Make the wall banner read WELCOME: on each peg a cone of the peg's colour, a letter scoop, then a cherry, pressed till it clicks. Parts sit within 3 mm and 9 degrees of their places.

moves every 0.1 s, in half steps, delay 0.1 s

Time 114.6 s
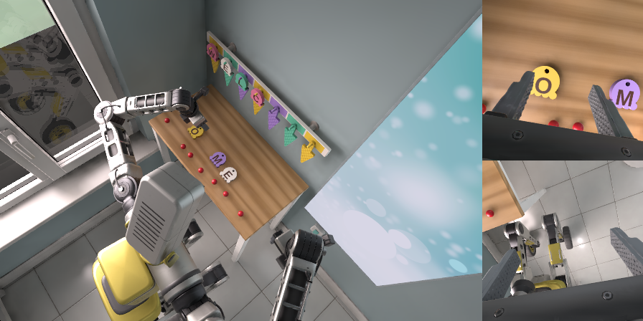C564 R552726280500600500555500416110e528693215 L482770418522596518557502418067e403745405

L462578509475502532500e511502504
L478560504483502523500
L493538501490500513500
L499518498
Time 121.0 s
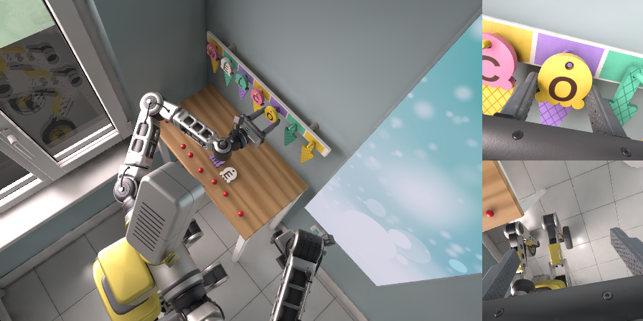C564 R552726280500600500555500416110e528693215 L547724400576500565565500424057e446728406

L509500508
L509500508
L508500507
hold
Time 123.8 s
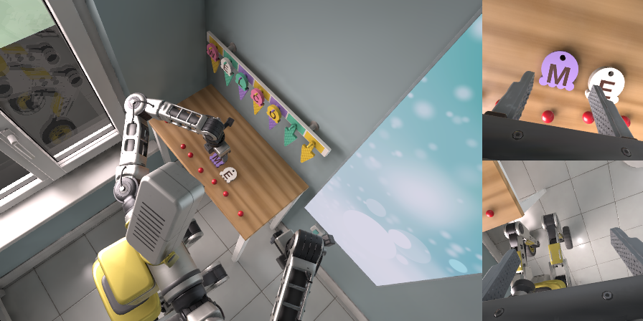C564 R552726280500600500555500416110e528693215 L501780388507600506564500423067e430736410

L495532496491500512500e510512503
L499512498
L500502500
hold
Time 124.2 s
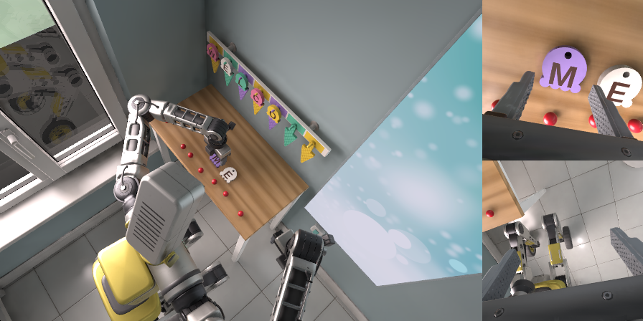C564 R552726280500600500555500416110e528693215 L500786387500600500563500423067e432739410

hold
L500512500
L500524500
L500534500
L500534500
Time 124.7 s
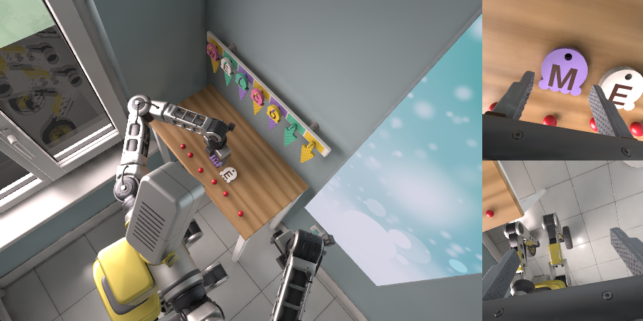C564 R552726280500600500555500416110e528693215 L500788387500600500563500423067e432740410

L500526500
L500516500
L500508500
hold
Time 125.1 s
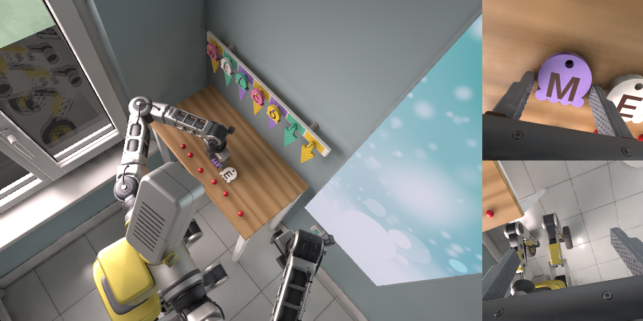C564 R552726280500600500555500416110e528693215 L500794387500600500563500423067e432742411

hold
L500500500500500500460
L500500500500500500460
L500500500500500500460
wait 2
L500500500500500500460
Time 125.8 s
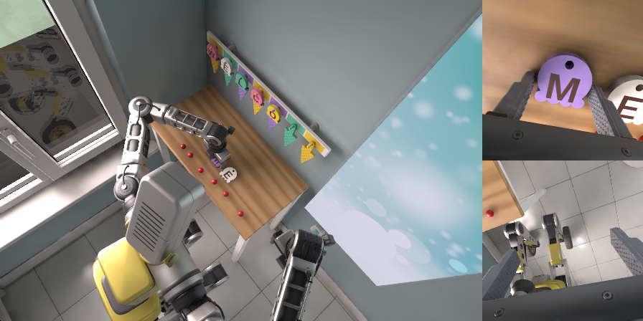C564 R552726280500600500555500416110e528693215 L500794387500600500563500423057e432742411

L500500500500500500490
L500500500500500500490
L501496502500500500490
L503472500504500495500
L510444500510500490500
L529418495520500477500
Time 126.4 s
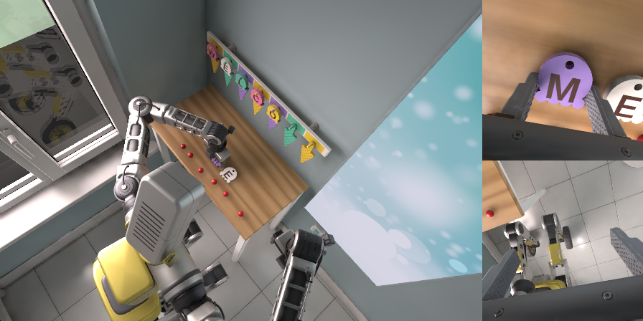C564 R552726280500600500555500416110e528693215 L500792387501600501563500423057e432742411

L548404490530500464500e511456491
L563406487537500456500e520454490
L570416486538500455500e530456487
L575424485540500454500
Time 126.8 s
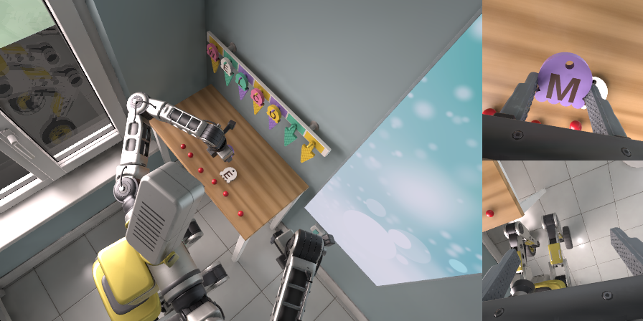C564 R552726280500600500555500416110e528693215 L509773385525595521564501423057e434733409

L575424485540500451500
L573426484540500451500
L573428484539500452500
L575426485539500452500
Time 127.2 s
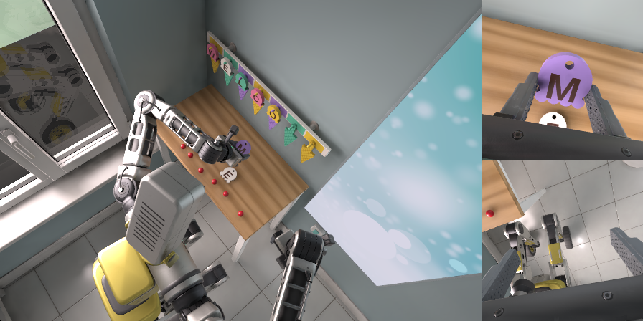C564 R552726280500600500555500416110e528693215 L525757382554570546564501423057e443726406

L576424487540500451500
L577420488540500451500e556478471
L578418490537500453500e554478468
L573418496532500460500e546484472
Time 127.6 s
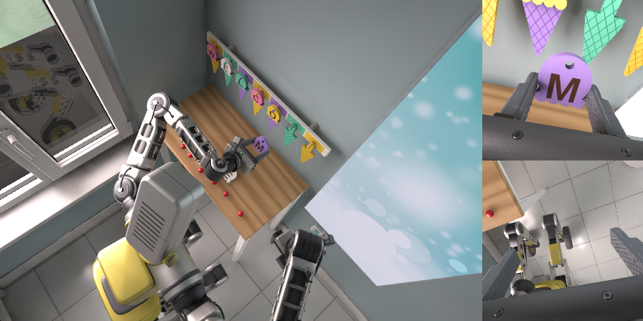C564 R552726280500600500555500416110e528693215 L542741379572532562565501424057e455721400

L566428504528502468500e536490477
L550450512517502479500
L531472514508500491500
L513490510
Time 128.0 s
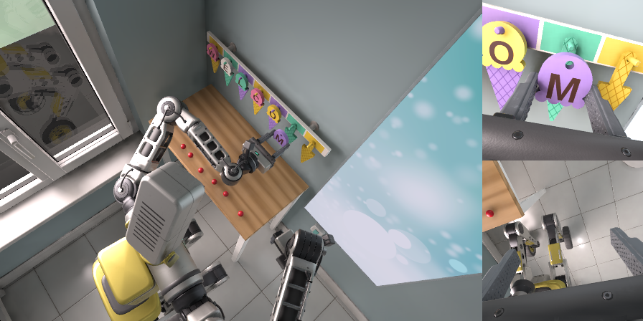C564 R552726280500600500555500416110e528693215 L556726380576501564564500424057e463719395

L504498505
hold
hold
hold
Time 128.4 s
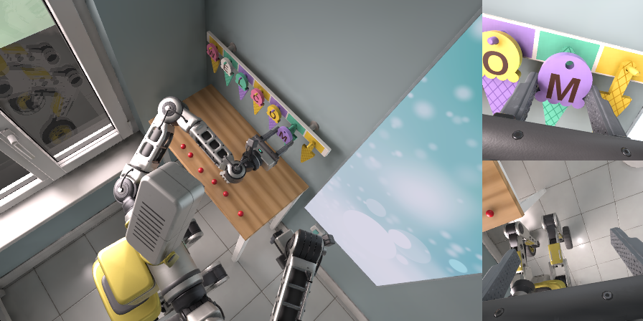C564 R552726280500600500555500416110e528693215 L557725381576500565565500424057e464719395

hold
L501500502
L505500504
L508500507
L509500508
L509500508
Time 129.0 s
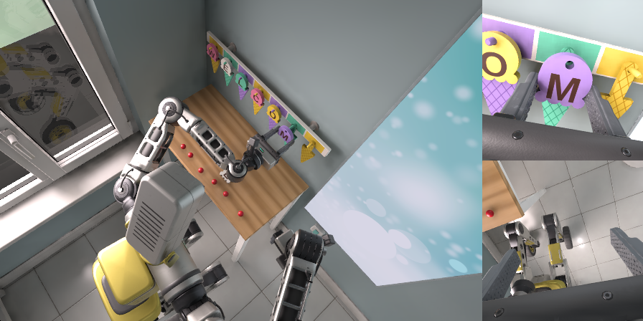C564 R552726280500600500555500416110e528693215 L559725382576500565565500424057e464719395

L509500508
L508500507
L508500507
L509500505
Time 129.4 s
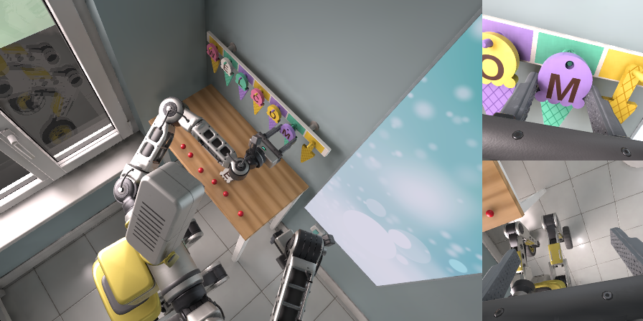C564 R552726280500600500555500416110e528693215 L560725384576500565565500424057e464720395

L511500507
L509500508
L509500508
L508500507
